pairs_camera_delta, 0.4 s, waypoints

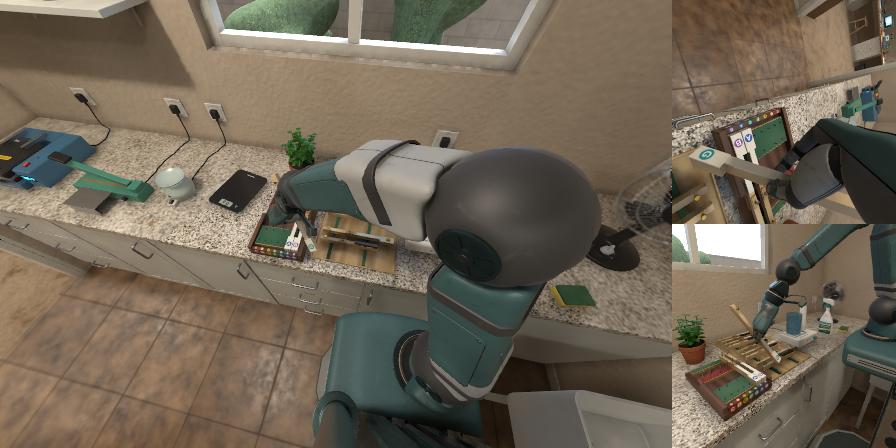R -122 -15 679, 30 8 95, -94 22 27, 2, tips 15 34 124, 16 57 126, 6 45 63. Base. Head 10 56. Camera 757, 0 -56 -83

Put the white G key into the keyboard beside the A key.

position x=-58 y=-3 z=-20 rotation rx=+6.7 ry=-12.7 rz=+19.6 grip=-2 thumb thumb_x=+1 thumb_y=+10 thumb_z=-3 index index_x=+1 index_y=-10 index_z=-3 middle middle_x=+0 middle_y=+0 middle_z=+0
